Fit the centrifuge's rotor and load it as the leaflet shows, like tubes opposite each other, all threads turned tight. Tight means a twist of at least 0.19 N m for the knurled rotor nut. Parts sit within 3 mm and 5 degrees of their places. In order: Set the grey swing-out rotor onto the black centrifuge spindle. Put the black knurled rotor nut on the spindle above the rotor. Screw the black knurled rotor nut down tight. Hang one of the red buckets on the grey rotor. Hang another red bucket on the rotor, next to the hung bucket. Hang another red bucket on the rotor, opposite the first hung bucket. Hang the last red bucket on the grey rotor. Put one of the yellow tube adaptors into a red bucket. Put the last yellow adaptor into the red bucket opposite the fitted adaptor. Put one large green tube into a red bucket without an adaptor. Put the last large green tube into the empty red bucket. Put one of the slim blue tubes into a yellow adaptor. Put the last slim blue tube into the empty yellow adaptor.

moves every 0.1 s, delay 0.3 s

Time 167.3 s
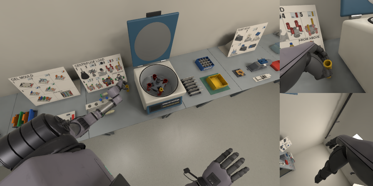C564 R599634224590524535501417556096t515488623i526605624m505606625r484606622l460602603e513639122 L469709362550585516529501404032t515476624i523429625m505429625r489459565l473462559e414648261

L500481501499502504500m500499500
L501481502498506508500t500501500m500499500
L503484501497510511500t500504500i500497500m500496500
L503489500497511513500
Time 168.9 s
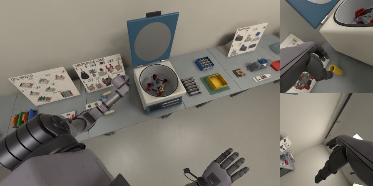C564 R599634224591524535501417556096t515488623i526605624m505606625r484606622l460602603e513639122 L471696362496600501481501402043t515482624i523424625m505424625r489460566l473462559e422649269

L504497499505511512500
L503497498505511511500
L502498499504509509500
L501499499503506507500
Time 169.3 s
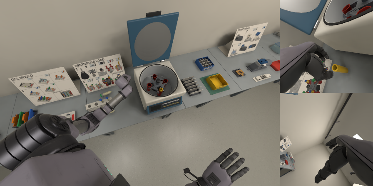C564 R599634224591524535501417556096t515488623i526605624m505606625r484606622l460602603e513639122 L472694361477597509464500407043t515482624i523424625m505424625r489460566l473462559e428650267

L501499500502503504500
hold
L500500500
L500500500500500500500
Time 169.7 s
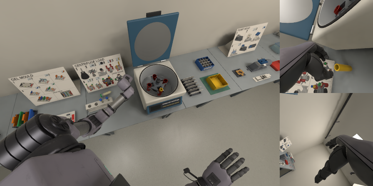C564 R599634224591524535501417556096t515488623i526605624m505606625r484606622l460602603e513639122 L472693361467593518453500412043t515482624i523424625m505424625r489460566l473462559e431651265

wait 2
L499509500
L497518500
L496526500
L497529501t500498500i500501500m500502500
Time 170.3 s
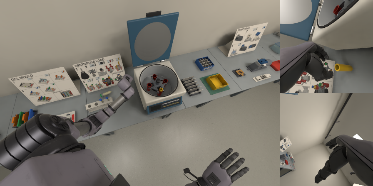C564 R599634224590524535501417556096t515488623i526605624m505606625r484606622l460602603e513639122 L472693362467593518453500412043t515482624i523424625m505424625r489460566l473462559e431651265

L497526501500501500500m500501500
L498520501t501491499i500503500m500504499r500500499l500500499
L498510501t500499500i500502500m500501500r500500501l500501500
Lt500495500i500503500m500503500r500499500
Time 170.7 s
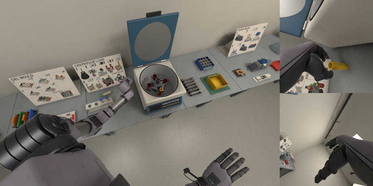C564 R599634224590524535501417556096t515488623i526605624m505606625r484606622l460602603e513639122 L471705362467593518453500412041t515481624i523425625m505425625r489460566l473462559e432651264

Lt499503501i500500501m500500501r500500501l500500501
Lt500501500i500501500m500501500
Lt500498500i500504500m500504500
Lt500496500i499506500m500505500
Lm500505500
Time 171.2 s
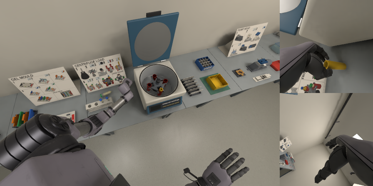C564 R599634224590524535501417556096t515488623i526605624m505606625r484606622l460602603e513639122 L470708362467593518452500412035t515478624i523427626m505428625r489460566l473463560e432651264

Lt500497500i499505500m500505500
Lt500496500i499506500m500505500
Lt500501500i500501500m500505500
Lt500499500i500502500m500501500
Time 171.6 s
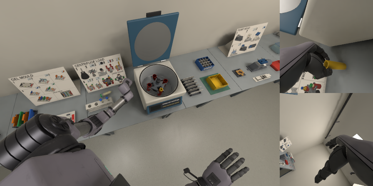C564 R599634224590524535501417556096t515488623i526605624m505606625r484606622l460602603e513639122 L470708362467593518452500412026t515474624i522433626m505433625r489460566l473462560e432651264

Lt501490498i500505498m500503498r500500498l500500499
Lt502482495i499509497m500505497r500500497l500500497
Lt501484496i499508498r500500497
Li499509498m500506498r500500497l500500497
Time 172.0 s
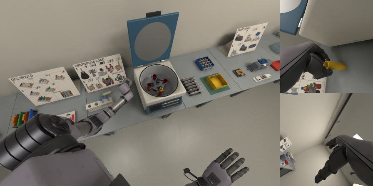C564 R599634224590524535501417556096t515488623i526605624m505606625r484606622l460602603e513639122 L470708362467593518452500412024t515475625i522435626m505436626r489460566l473462560e432651264

Lr500500497l500500498
Lt502485496m500507498r500500497l500500498
Lr500500497l500500498
L500499500
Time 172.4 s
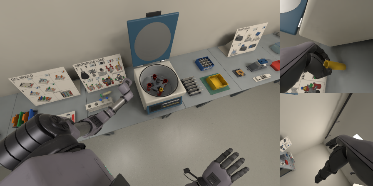C564 R599634224590524535501417556096t515488623i526605624m505606625r484606622l460602603e513639122 L470708362467593518452500412022t514473624i522435626m505436625r489460562l473462556e432651264

L500491500i499509497r500499497l500499498
L501481500
L505469502500502500500
L510458503500504500500r500499499l500499498
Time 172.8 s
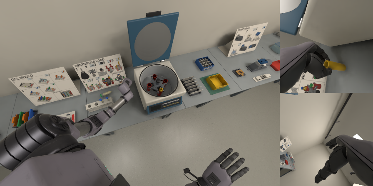C564 R599634224590524535501417556096t515488623i526605624m505606625r484606622l460602603e513639122 L470707362467593518452500412022t515473624i522435626m505437625r489460558l473462554e432651264

L514451505500506500500
L517449506499508500500t502484495r500498499
L519447506499509500500t503482495i499510497m500508497l500499499
L519448505500508500500t503480494i499512496
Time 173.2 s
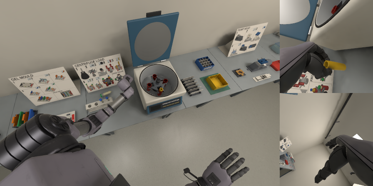C564 R599634224590524535500417556096t515488623i526605624m505606625r484606622l460602603e513639122 L473693363468593520449501414022t515473624i522436626m505437625r488459557l472461552e431651265

L518448505500508500500m500509496
L519448506500509500500
L522451508500510500500
L526459509499512500500
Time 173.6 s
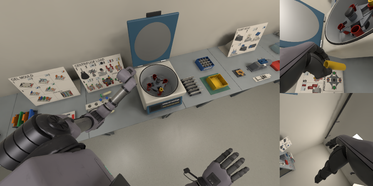C564 R599634224590524535501417556096t515488623i526605624m505606625r484606622l460602603e513639122 L481671365471593523439501421021t515473624i522436625m505437625r488457556l472460551e434649272

L533472510499515500500t502486497i499508498m500505499
L538489512500517500500
L541499512500518500500t502485496i499509498m500505498
L542502513500519500500t502483495i499510497m500507497
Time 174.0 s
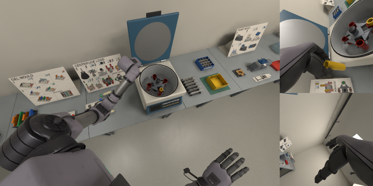C565 R599634225591524535500417556096t515488623i526605624m505606625r484606622l460602603e513639123 L494650370475593528424500435021t515473624i522436625m505437625r488457556l472460551e446644284

L541508513500519500500t502481494i499512496m500508496
L540514513500519499500t502480494
L541519512500519499500
L540521513501519499500
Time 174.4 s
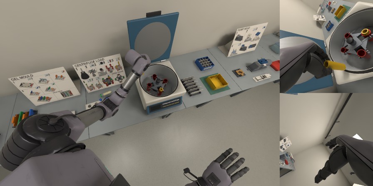C564 R599634224591524535501417556096t515488623i526605624m505606625r484606622l460602603e513640123 L510651374482593533411499455021t515473624i522435626m505437625r488457556l472460551e456641288

L539522512501518499500
L535522511500516500500
L524521508500511500500
L511519504500506499500
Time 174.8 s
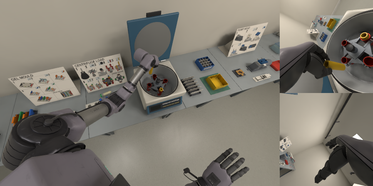C564 R599634224591524535501417556096t515488623i526605624m505606625r484606622l460602603e513639123 L529660381494593537401500485021t515473624i522436626m505438625r488457556l472460551e469632294

L502514500
L500506500t502483495i499510497m500506498
Lt501486496i499509497m500504498
hold
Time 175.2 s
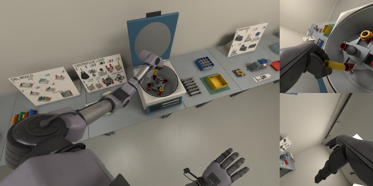C564 R599634224591524535501417556096t515488623i526605624m505606625r484606622l460602603e513639122 L536667383498593537400500497021t515473624i522436626m505438625r488457556l472460551e474627297

Lm500505498
Li499509498
hold
hold
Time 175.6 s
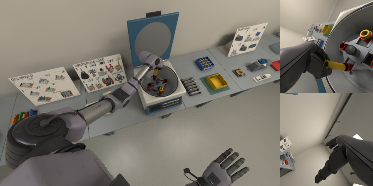C564 R599634224590524535501417556096t515488623i526605624m505606625r484606622l460602603e513639122 L537668383499593537400500496022t514473624i522435625m505437625r488457556l472460551e473627297

L499501500499500500500
L499503501497500500500
L499504502496500500500
L500504502496500500500
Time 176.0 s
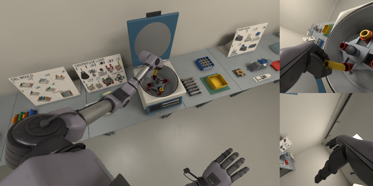C564 R599634224590524535501417556096t515488623i526605624m505606625r484606622l460602603e513639122 L537668383499593537400500496022t514473624i522435626m505437625r488457556l472460551e473627297

L500505501497500500500
L500505501498500500500
L500505500
L500505500
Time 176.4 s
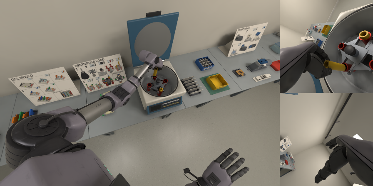C564 R599634224590524535500417556096t515488623i526605624m505606625r484606622l460602603e513639122 L536670383499595532400500497022t514473624i522435626m505437625r488457556l472460551e474625300

L500505500
hold
L500500500
hold
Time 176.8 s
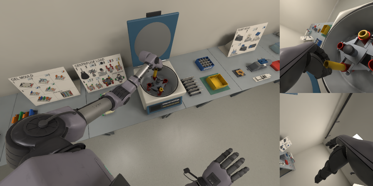C564 R599634224590524535501417556096t515488623i526605624m505606625r484606622l460602603e513639122 L536672383499595531400500496022t515473624i522435626m505437625r488457556l472460551e474624300

hold
L500506500
L499514500
L499520499
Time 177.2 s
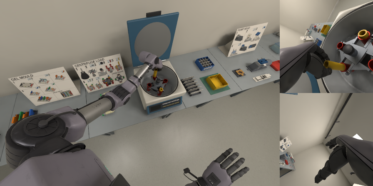C564 R599634224590524535501417556096t515488623i526605624m505606625r484606622l460602603e513639122 L536672383499595531400500497022t515473624i522435626m505437625r488457556l472460551e474625300

L500522500
L500524500t503486496
L500523500
L500521499
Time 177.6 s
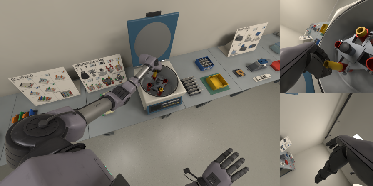C564 R599634224590524535501417556096t515488623i526605624m505606625r484606622l460602603e513639122 L536680383499595531400500497022t514473624i522435626m505437625r488457556l472460551e475624300

L500518500
L500512500t501485496i499510497
L500509500t501486497m500505499
hold
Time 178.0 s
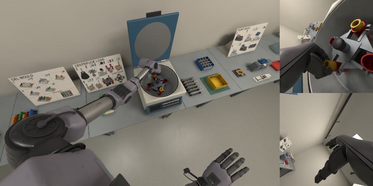C564 R599634224591524535501417556096t515488623i526605624m505606625r484606622l460602603e513639122 L536689383499595531400500496022t516473624i522435626m505437625r488457556l472460551e477622301

hold
L499502499500500501500t502483495m500505498
Lt502481494i499511497m500506497
Lt502479493i499512496m500507497
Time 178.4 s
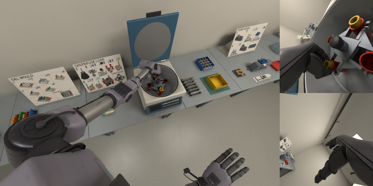C564 R599634224590524535501417556096t515488623i526605624m505606625r484606622l460602603e513639122 L536691383499595531400500497022t515473624i522436626m505437625r488457556l472460551e477620302

hold
L500500500t503480494
hold
hold
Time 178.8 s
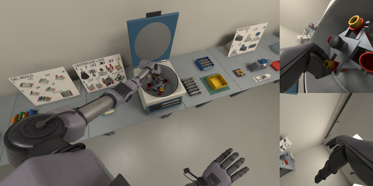C564 R599634224590524535501417556096t515488623i526605624m505606625r484606622l460602603e513639122 L536691383498595531400500497021t515472624i522436626m505437625r488457556l472460551e477620302

hold
Lt502487497i499508498m500504499
Lt500497500i500502500m500501500
Lt500501500i500499500m500499500
hold
